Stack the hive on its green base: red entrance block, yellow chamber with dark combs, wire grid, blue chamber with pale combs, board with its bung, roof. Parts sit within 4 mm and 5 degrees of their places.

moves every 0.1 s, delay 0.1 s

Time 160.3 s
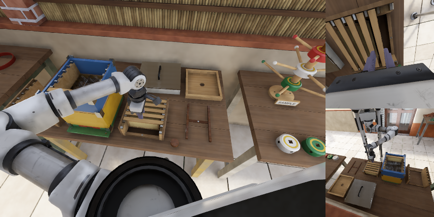C555 R473649341499600500487500401024e409573280 E485554

hold
hold
hold
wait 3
R500506500
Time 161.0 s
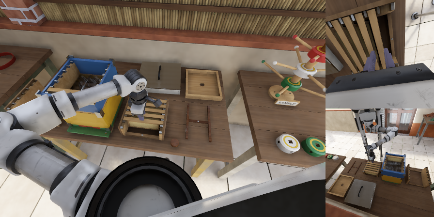C555 R473650342500600500487500401024e409574280 E485554

R500513500
R500519500500500499500
R500522500
R500523500
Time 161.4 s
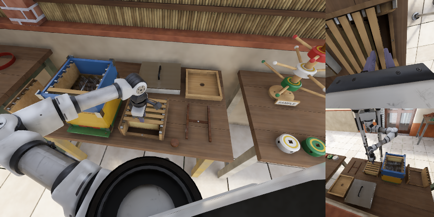C555 R473657342500600500487500401024e409578280 E485554

R500520500e501514501
R500513500
R500506500
hold
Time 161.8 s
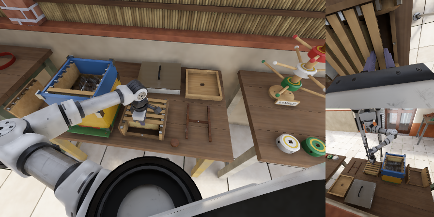C555 R473663342500600500487500401024e409582281 E485554

hold
R500500500500500500476
hold
hold
hold
